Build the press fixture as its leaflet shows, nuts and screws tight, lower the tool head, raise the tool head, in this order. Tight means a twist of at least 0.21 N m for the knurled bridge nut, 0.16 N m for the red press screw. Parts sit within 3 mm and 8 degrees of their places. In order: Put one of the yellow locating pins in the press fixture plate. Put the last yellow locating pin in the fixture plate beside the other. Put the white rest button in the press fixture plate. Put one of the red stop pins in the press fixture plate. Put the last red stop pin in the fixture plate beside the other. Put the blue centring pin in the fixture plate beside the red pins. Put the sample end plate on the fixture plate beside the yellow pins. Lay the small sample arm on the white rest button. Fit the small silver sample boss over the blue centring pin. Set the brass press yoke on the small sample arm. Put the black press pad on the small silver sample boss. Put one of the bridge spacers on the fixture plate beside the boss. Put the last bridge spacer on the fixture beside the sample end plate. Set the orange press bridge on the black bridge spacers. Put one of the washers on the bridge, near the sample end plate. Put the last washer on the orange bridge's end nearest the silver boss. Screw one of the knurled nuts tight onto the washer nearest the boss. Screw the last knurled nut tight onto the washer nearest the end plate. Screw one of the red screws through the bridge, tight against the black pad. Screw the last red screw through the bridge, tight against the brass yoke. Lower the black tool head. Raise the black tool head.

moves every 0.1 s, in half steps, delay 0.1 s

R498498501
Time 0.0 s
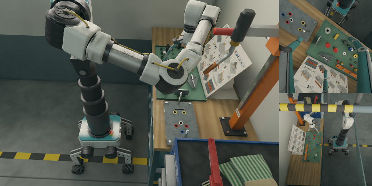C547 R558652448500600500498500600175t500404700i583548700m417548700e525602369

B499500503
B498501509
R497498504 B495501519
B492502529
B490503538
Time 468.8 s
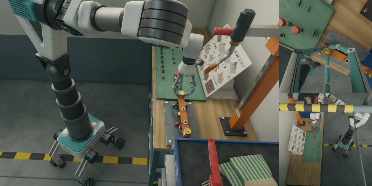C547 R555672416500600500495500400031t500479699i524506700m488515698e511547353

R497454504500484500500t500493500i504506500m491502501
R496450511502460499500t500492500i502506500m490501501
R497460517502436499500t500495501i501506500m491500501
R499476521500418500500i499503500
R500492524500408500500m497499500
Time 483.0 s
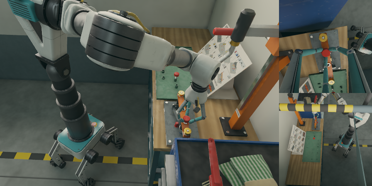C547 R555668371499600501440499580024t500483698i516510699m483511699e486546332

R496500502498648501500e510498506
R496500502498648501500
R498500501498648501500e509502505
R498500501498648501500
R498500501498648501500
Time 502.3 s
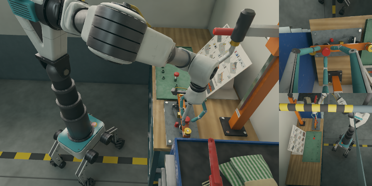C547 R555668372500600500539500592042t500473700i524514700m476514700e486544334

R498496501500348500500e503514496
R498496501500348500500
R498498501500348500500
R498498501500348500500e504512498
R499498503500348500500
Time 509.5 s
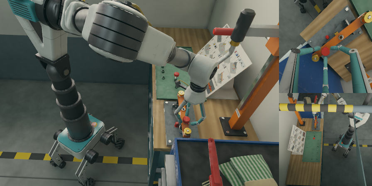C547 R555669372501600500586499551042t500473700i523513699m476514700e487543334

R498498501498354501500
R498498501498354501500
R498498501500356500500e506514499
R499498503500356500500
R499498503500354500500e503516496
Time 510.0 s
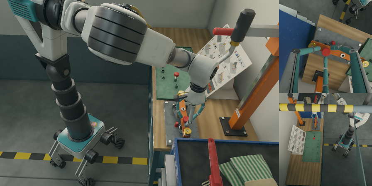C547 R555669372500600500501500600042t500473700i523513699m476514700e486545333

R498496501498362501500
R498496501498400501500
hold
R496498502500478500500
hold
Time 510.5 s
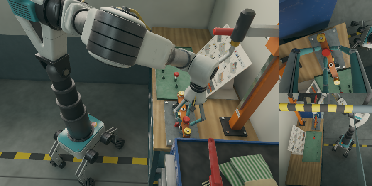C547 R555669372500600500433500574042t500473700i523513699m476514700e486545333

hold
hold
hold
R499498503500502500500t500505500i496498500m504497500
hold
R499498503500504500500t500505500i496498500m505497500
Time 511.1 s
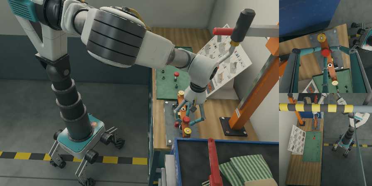C547 R555669372500600500432500574035t500477700i521512699m479512700e486545333

R498498501500506500500t500505500i496498500m505498500
R498498501500512500500t500505500i496498500m505498500
R498496501499522498500t500505500i500499500m501500500
R498496501499558498500t500510496i487492495m514492495e504506500
R498498501500598500500t500521492i473485489m527483488
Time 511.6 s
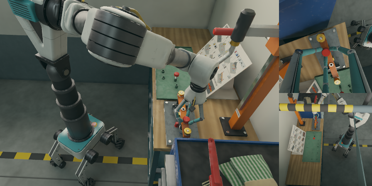C547 R555669372501600500443501582028t500482700i519510700m483511700e486545333

R496498502500626500500t500529487i461479481m538477480
R496496502500640500500i461481481m536477481e508504503
R497496504500644500500t500527489
R499496503502644499500m535476482
R499496503501644497500e506500504
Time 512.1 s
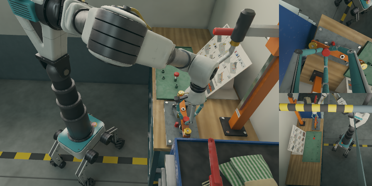C547 R555669371500600500534500594025t500483698i518509699m484511699e487544333

R499496503499644498500
R499496503500646500500
R501496502500646500500i461483482e509500505
R501496502500646500500
R501496502500644500500
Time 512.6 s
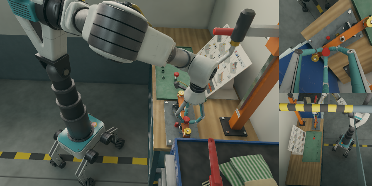C547 R554669372500600500598500519025t500483698i518509699m484510699e487543334

R503496501499644498500e509500505
R503496501499642498500
R503496501499632498500
R503496501502618499500i459487482m532475482
R504496503502596499500i457490482m529473483e506502504
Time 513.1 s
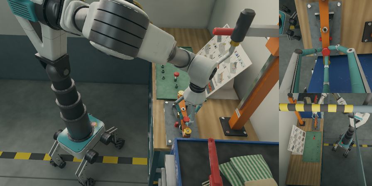C547 R554669372500600500572500430025t500483698i521504699m489513698e488541335

R505494502501574497500i455493482m526470483
R505494502499546498500i454495482m525469483
Ri453497482m524465483
Rt501527489i456500482m526463481
Rt501527489i457502483m526461481
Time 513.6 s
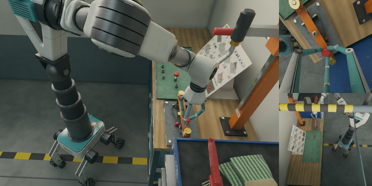C547 R555669372500600500546500411024t500483698i517502698m488516699e488541336

Rt501527489i457503483m525460481
Rt501527490i457504483m524458481
R499496498t500514495i478499493m516480492
R500496500t500499500i500499500m501500500
R498496501i501500500m500501500
R499494503t500499500i501502500m499501500
R495486504500496500500t500499500i501502500m498500500
R492474506500490500500t500498500i502502500m498500500
R479470512500472500500t500492500i506507500m492500500
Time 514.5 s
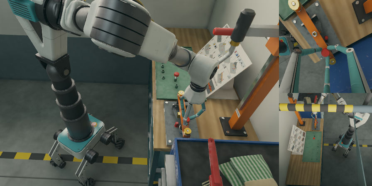C547 R555668372500600500546500411030t500480698i520503699m485518699e488541336

R463476524499444498500t500493501i505509501m490498500e483494493
R450488535497420499500t500495501i504509501m492497500e486496493
R447494543497406499500t500498501e492498497
R452498547496402500500i500503500e504498503
R461498554496402500500e512500506
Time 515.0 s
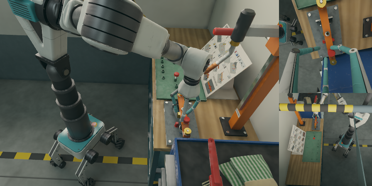C547 R547665378501600499581498441045t500472700i525513699m475515699e484538335

R473498559496402500500i500501500e522506509
R484498565496402500500
R491498571496400500500
R498498574496400502500m500499500
R500500575495400503500e551522524
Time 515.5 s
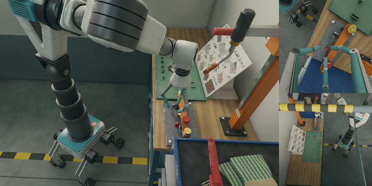C547 R543665390503600497600497508045t500472700i525514699m475515699e490539338

R502498574495400503500e551524524
R500498575494400501500e550526527
R499498573494402501500e549526530
R499498573492402502500e549526530
R501498572493402503500e550530531
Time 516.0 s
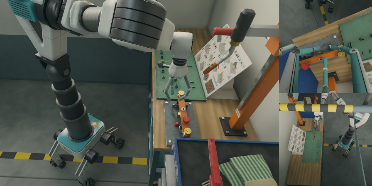C547 R544665405505600495570500572045t500472700i525514699m475514699e500544343

R502498574493400503500e551532533
R504498573493400503500e550534536
R506498573491400504500e550538536
R509498571491400504500
R512496572492400506500
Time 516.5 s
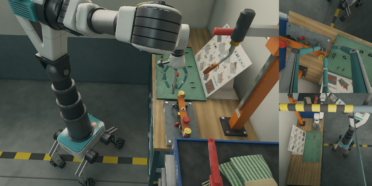C547 R545665420506600493506507600045t500472700i525514699m475514699e510551350

R514498571492402506500
R516498570492402506500
R517498569491402504500
R519496568489400505500
R519498568489400505500
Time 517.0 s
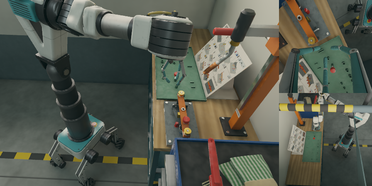C547 R549665435507599492439511579045t500472700i525514699m475514699e520561359

R519498568490400507500
R519498568490400507500
R519496568490402507500
R519496568488402508500
R517496569488402508500
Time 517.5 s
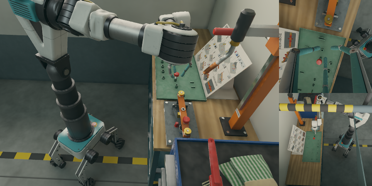C547 R554665449509599490402511519045t500472700i525514699m475514699e527573370

R517498569488400508500
R517502567488400508500e522552565
R519508568488402508500e519548564
R517526563488410508500
R514550553491424504500
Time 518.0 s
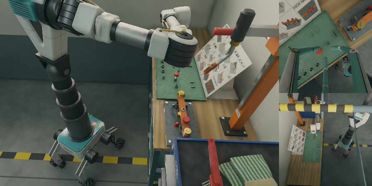C547 R558666463510599488413503451045t500472700i525514699m475514699e532584384

R508560536493446503500
R504556518496468502500
R499540507
R498522501
hold
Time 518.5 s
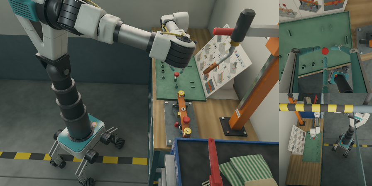C547 R560676469511598487432498427045t500472700i525514699m475514699e532590389

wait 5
R497496499
hold
R496496497
hold
hold
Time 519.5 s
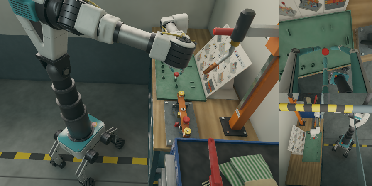C547 R561677469512598487432498426045t500472700i525514699m475514699e532590389

hold
R491510500
R488524499
R487534500
R491534500
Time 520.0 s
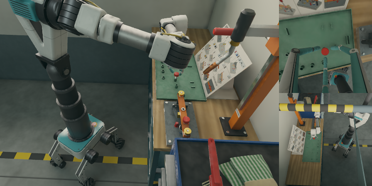C547 R559680469512598487432498426045t500472700i525514699m475514699e532591389

hold
R497510499
hold
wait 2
Rt500505500i496498500m504498500
hold
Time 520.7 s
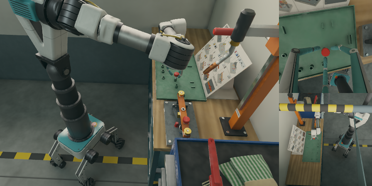C547 R559684469512598487432498426045t500472700i525514699m475514699e532592390

Rt500505500i496498500m504498500
Rt500505500i496498500m504498500
Rt500505500i496498500m504498500
Rt500505500i496498500m504498500
Rt500501500i496497500m504498500
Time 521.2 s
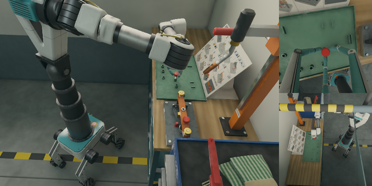C547 R559684469512598487432498426030t500480700i519511700m481511700e532592390

Rt500506498i493495498m508496498
R497498499t500518493i479487491m522487491
Rt500529488i466481483m534480483
Rt500530487i463479481m536478481
R497494499t500528489
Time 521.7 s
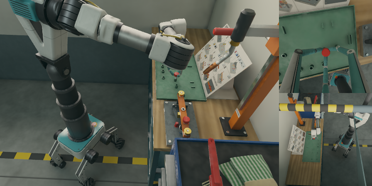C547 R559684469512598487432498426025t500483698i517510699m483511699e532593390

R497484499m536477482
R497468499
R494450487
R489432468
R479428437
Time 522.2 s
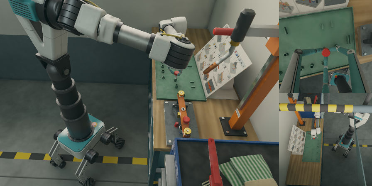C547 R559679468512599487432499426025t500484698i516511699m483511699e532589387

R471434405
R461444386500498500500
R459450376
R457452372
R456454370e433386397
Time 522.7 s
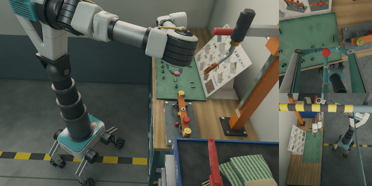C547 R553667448513598488433499426025t500484698i516511699m483511699e525569367

R458454369
R461456370
R466464368
R473472364
R488480362t500526490i463478481m537477481
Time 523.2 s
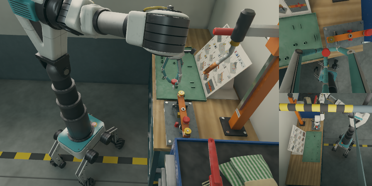C547 R546659420512598488433499426025t500484698i516511699m483511699e507546349

R506484364e407430449
R528488378e427454464
R551492403e458478478
R558498430e485494492
R550502456
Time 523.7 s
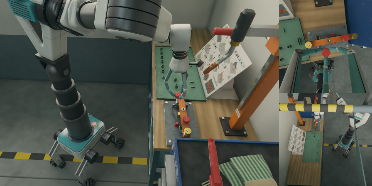C547 R550656396512599488433499426025t500484698i516510699m483511699e494536341

R533504476
R515504489
hold
R498502501
hold
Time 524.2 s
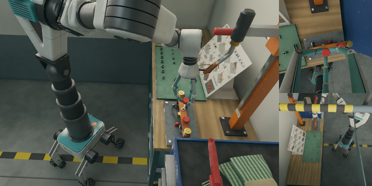C547 R556658391512599488433499426025t500484698i516510699m483511699e494537342

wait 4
R498498501
hold
Rt500525491i463479481
hold
hold
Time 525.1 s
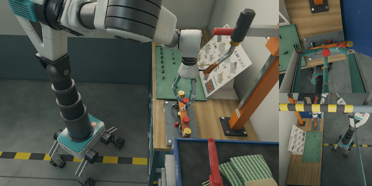C547 R556658391512598487433499426025t500483698i516510699m483511699e494537342

R500500504498500505500
R501502506497500512500
R502504508497500512500
R503504505
R499506503
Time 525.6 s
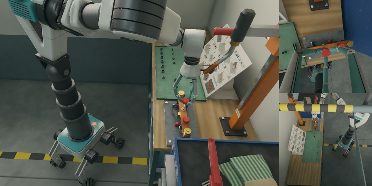C547 R556659392506599486433494426025t500483698i516510699m483510699e498539343

R498506501
hold
hold
hold
hold
R497514499
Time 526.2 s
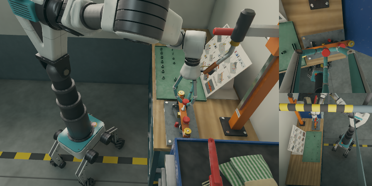C547 R556660392506599486433493426025t500483698i516510699m483511699e498539344

R498530501
R498540501
R498536501
R497524499
hold
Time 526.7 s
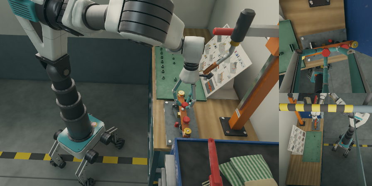C547 R556667392506599486433493426025t500483698i516511699m483511699e501541345

R498502501
hold
hold
R499500503501522497500
R498500501504548494500
R500500500506584488500e502514495
